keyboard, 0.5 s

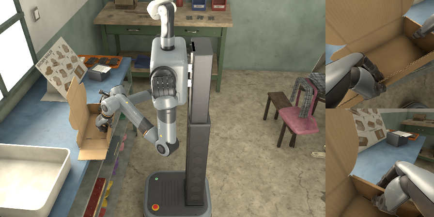R -409 1098 1454, -55 82 -14, -18 5 98, 4, tips 18 26 122, 23 47 124, 6 46 124, -13 47 119. L -327 1091 1264, 30 91 28, 95 -29 -5, 0, tips 16 -36 123, 24 -50 124, 6 -52 124, -13 -51 121. Base. Camera 1981, -1 61 79, 100 2 0

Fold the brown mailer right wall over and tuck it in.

R> w3 i8 x4 thumb 0 1 0 L> d1 r12 q1 j2 z8 thumb -2 19 4 index 1 -15 3 middle 0 -9 0 ring -1 -8 0
